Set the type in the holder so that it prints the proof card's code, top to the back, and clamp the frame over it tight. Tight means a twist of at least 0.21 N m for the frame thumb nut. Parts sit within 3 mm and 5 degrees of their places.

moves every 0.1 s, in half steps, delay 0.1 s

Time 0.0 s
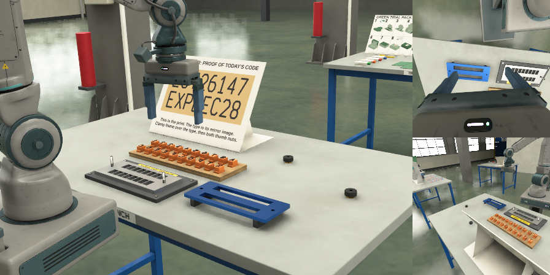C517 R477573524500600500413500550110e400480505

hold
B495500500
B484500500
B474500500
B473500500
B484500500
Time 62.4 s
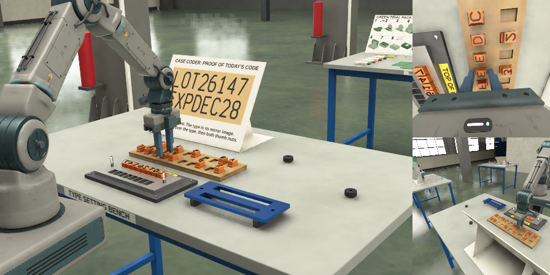C517 R461626626500600500566500575033e422512571

hold
hold
R500498500500500500467
hold
R500500500
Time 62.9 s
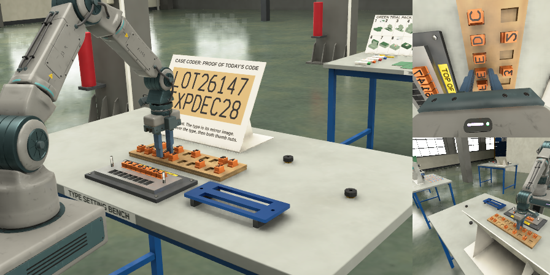C517 R461626626500600500566500575021e422512571

hold
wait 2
R500488500
R500474498
R498452490
R497438476
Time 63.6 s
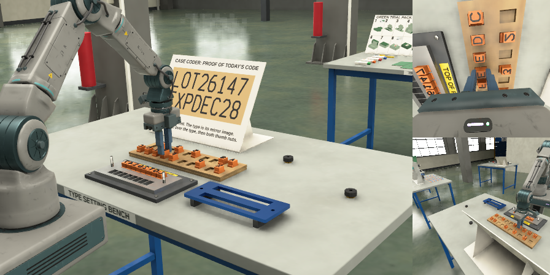C517 R461624626500600500566500575021e421511570

R494446444
R491466412
R489484394
R488494392
R488500392
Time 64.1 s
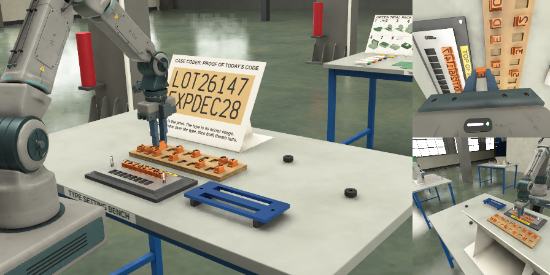C517 R458613609500600500566500575021e417498556

R488500392
R488498392
R489500396
R489508412
R492514432
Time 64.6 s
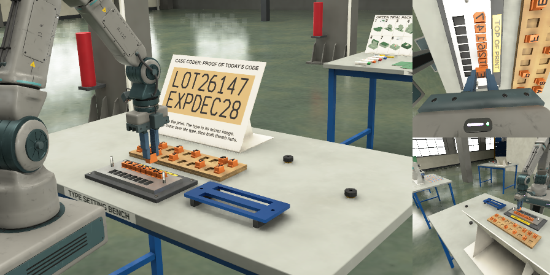C517 R455613580500600500566500575021e415488539

R497518458
R499518478
hold
hold
R500500500
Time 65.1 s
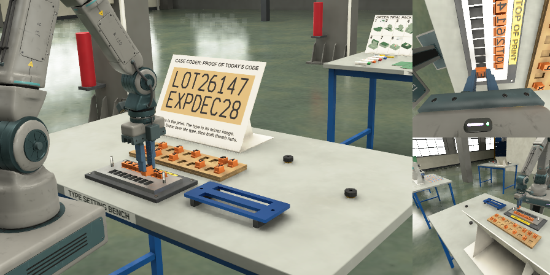C517 R454617570500600500566500575021e415487536

hold
hold
hold
R500512500
R500524500
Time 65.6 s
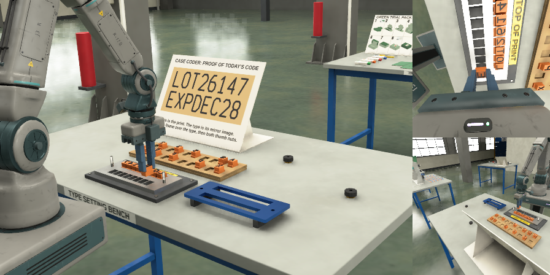C517 R454617570500600500566500575021e415487536

R500528500
R498522500
R498516500
R500514500
R502516500
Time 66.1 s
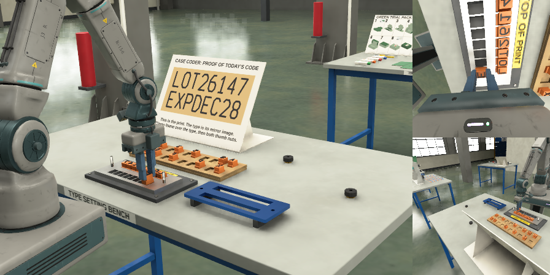C517 R453623570500600500566500575021e418489541

R500518500
R500510500
hold
R500502500
hold
R500502500500500500515
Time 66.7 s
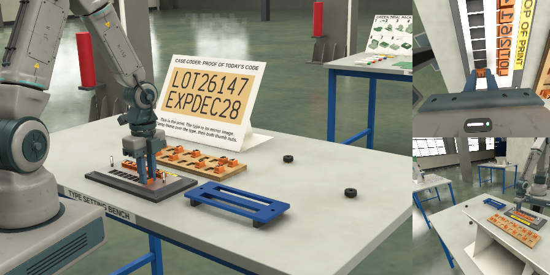C517 R454625570500600500566500575021e420491543

R500502500500500500512
hold
hold
hold
hold
R500490502
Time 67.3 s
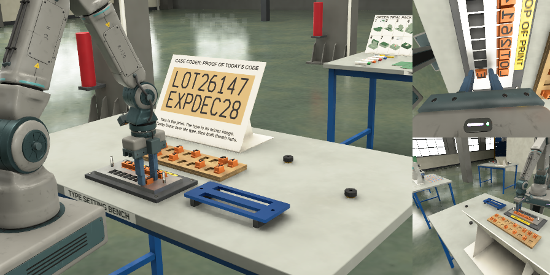C517 R454626570500600500566500575033e420491543

R502478502
R512462506
R528454511
R555464522e516502493
R579482533
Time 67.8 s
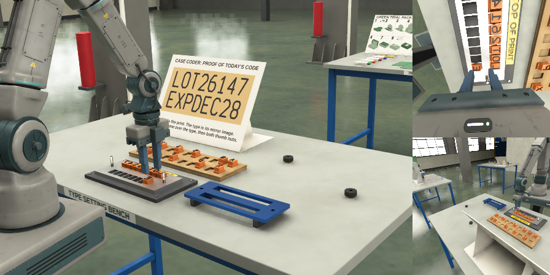C517 R458617572500600500566500575033e418489539

R591496539
R593500541
R591500539
R593500539
R589502539
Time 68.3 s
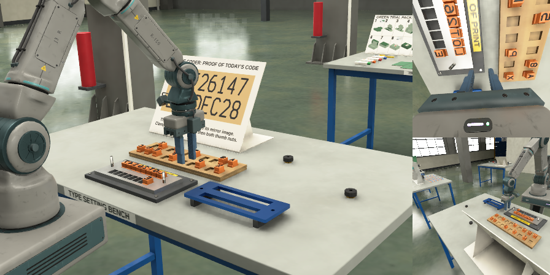C517 R484616583499600500566501575033e432498548

R583506537
R567514530
R551522520
R528524511
R512518506
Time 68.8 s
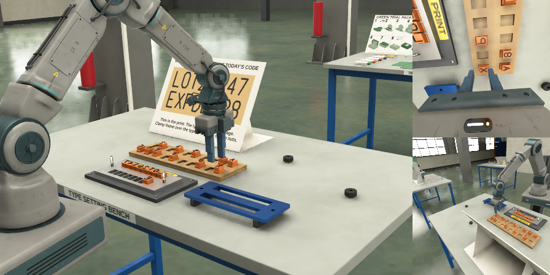C517 R500620590499600500566501575033e441506554

R502510502
R500504500
hold
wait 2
R500504500
R500512500
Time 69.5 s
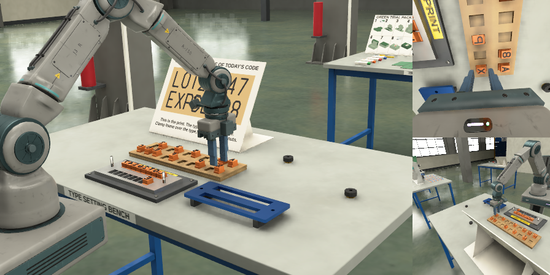C517 R501622590500600500566500575033e443508555

R500518500
R500520500
R500516500
R500510500
R500504500
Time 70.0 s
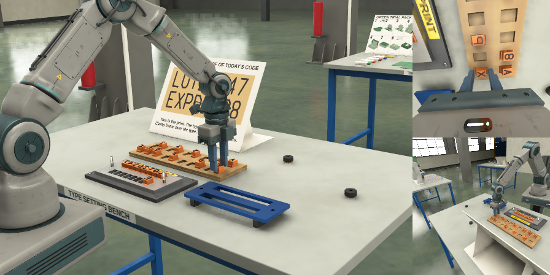C517 R501626590500600500566500575033e444510556

hold
R500500500500500500467
hold
hold
hold
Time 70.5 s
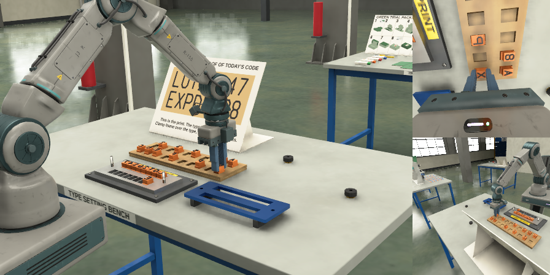C517 R501626590500600500566500575021e444510556

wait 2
R500490500
R498476500
R494454498
R482438493
R449444484
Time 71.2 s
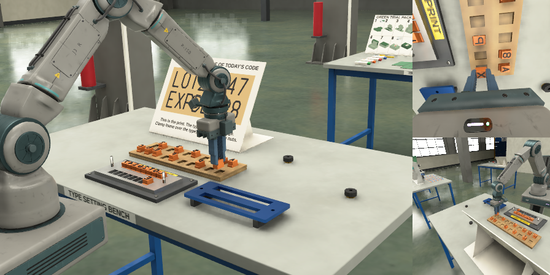C517 R499618590500600500566500575021e440505553

R419464475
R403482469
R401494465
R401500465
R399500465
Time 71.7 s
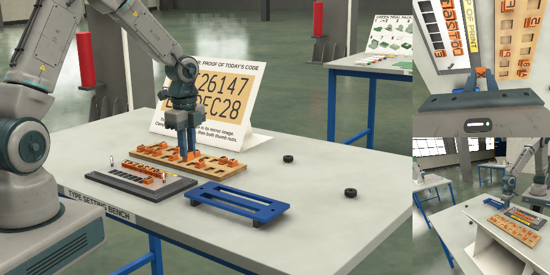C517 R478613582500600500566500575021e428495546

R399500467
R405502469
R421508473
R439514480
R462516487
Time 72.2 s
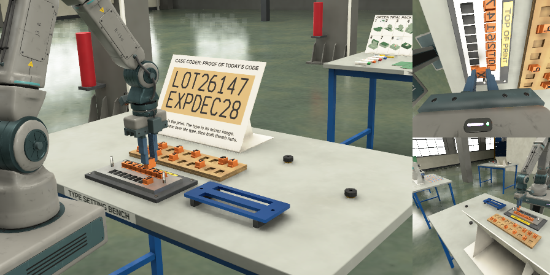C517 R453614574500600500566500575021e415487537

R482516495
R494510498
hold
R500500500
hold
